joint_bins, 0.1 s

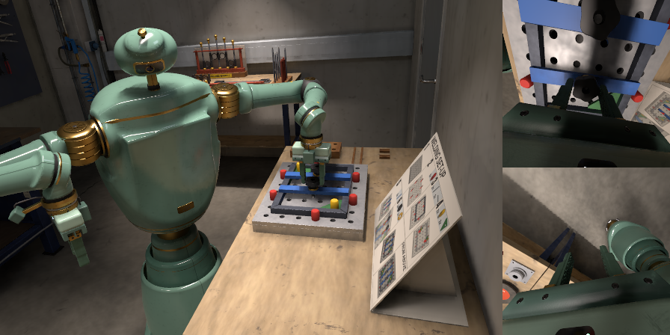R joints 88 84 -66 131 -126 123 96, 365 -359 172, 1 0 -100, -100 1 -1, 50. L joints 89 74 -81 125 122 -110 -153, 405 332 103, -1 0 -100, 85 52 0, 47. Torso joints 254. Base. Camera 1194 -438 674, -75 51 -42, 60 79 -10

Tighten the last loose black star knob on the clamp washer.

128 128 128 128 128 128 128 115 127 128 129 128 128 128 122 89 128 128 128 128
